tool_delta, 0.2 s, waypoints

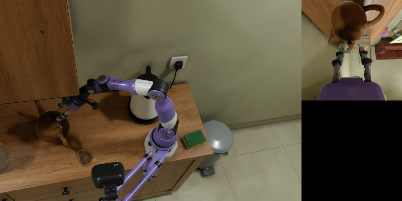R -231 975 546, -62 77 -13, 21 0 -98, 40. Camera 1165, 12 83 54, 99 -14 0

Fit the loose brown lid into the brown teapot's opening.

R518510457501501501500
